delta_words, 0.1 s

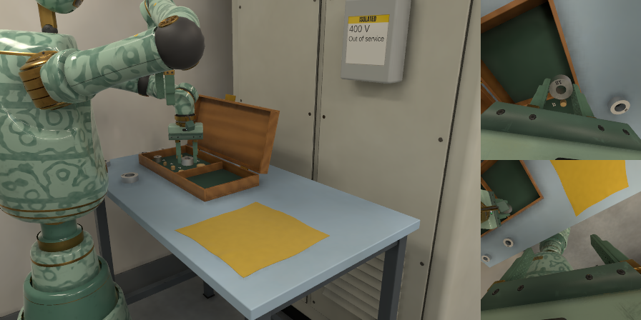R -193 150 1007, 0 100 0, 38 0 -92, 110. L -181 396 1252, 0 100 0, -100 0 -8, 40. Base. Camera 489, 0 30 95, 100 1 0

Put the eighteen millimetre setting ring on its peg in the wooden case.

R left 1 away 1 tipaway 0 L left 1 up 1 away 1 tipaway 0 close 10
